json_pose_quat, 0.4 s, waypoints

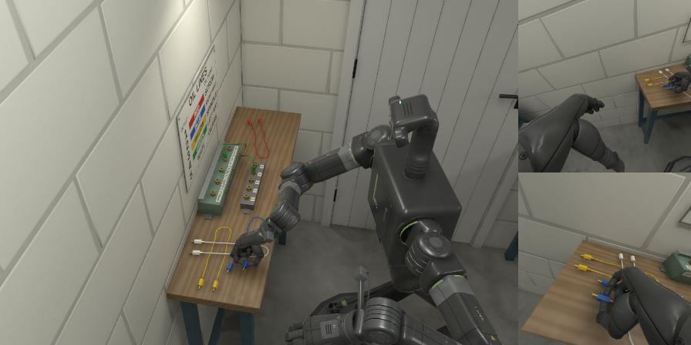R 492 41 28, 12 37 -92, 92 -39 -4, 1, tips 18 35 106, 19 58 107, 7 44 63, -10 41 56, -22 41 51. L 347 403 256, 0 -35 -94, -100 0 0, 96, tips 15 12 123, 21 -106 124, 4 -106 125, -13 -107 122, -28 -104 102. Base. Camera 522 955 1296, -6 -73 -69, -100 8 0
{"right": {"position": [0.492, 0.041, 0.028], "rotation": [0.123, -0.819, -0.539, -0.154], "gripper": 0.001, "thumb": [0.018, 0.035, 0.106], "index": [0.019, 0.058, 0.107], "middle": [0.007, 0.044, 0.063], "ring": [-0.010, 0.041, 0.056], "little": [-0.022, 0.041, 0.051]}, "left": {"position": [0.347, 0.403, 0.256], "rotation": [0.124, 0.695, -0.697, 0.124], "gripper": 0.096, "thumb": [0.015, 0.012, 0.123], "index": [0.021, -0.106, 0.124], "middle": [0.004, -0.106, 0.125], "ring": [-0.013, -0.107, 0.122], "little": [-0.028, -0.104, 0.102]}, "base": [0.000, 0.000, 0.000]}

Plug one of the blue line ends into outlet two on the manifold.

{"right": {"position": [0.492, 0.038, 0.049], "rotation": [0.116, -0.813, -0.548, -0.156], "gripper": 0.000, "thumb": [0.019, 0.044, 0.101], "index": [0.020, 0.048, 0.102], "middle": [0.007, 0.045, 0.062], "ring": [-0.010, 0.042, 0.056], "little": [-0.021, 0.041, 0.051]}, "left": {"position": [0.347, 0.402, 0.256], "rotation": [0.124, 0.695, -0.697, 0.123]}}
